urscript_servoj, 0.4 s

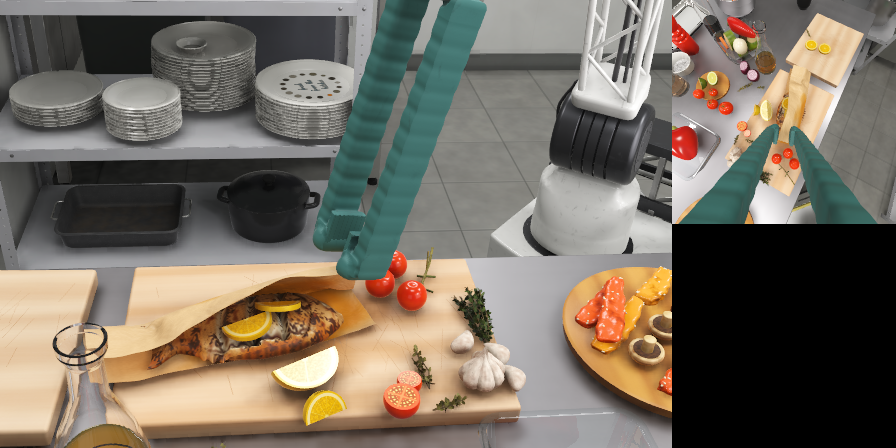R joints -9 12 93 -10 61 36, 862 59 117, 27 -11 -96, -40 -92 0, 27. Torso joints 190. Camera 1387 453 573, -65 -52 -55, -64 77 4
servoj([-0.1488, 0.2078, 1.6155, -0.1702, 1.0730, 0.6231])
rq_move(219)
set_torso([0.190])

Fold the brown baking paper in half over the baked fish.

servoj([-0.1466, 0.2159, 1.6884, -0.1739, 1.0003, 0.6296])
rq_move(255)
